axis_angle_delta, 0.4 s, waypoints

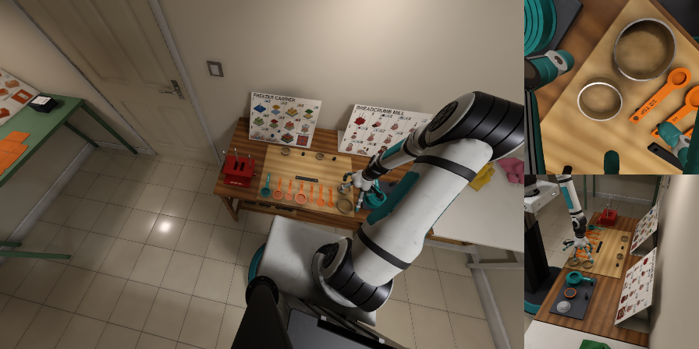R 499 -135 118, 0 -1 -100, 15 99 -1, 109, tips 0 -67 147, 113 -36 129, 35 48 147, -36 49 147, -112 -36 130. Base. Camera 4 206 963, 45 15 -88, 31 -95 0

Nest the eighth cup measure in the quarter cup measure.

position: -1.6 9.6 -1.2; rotation: 0.71 0.17 0.68 0.4; gripper: 7.8; thumb: 0.0 1.3 -0.1; index: 0.1 0.0 0.0; middle: -1.1 -1.5 -0.4; ring: 1.1 -1.4 -0.2; little: -0.1 0.0 -0.1
base: 0.0 0.0 0.0
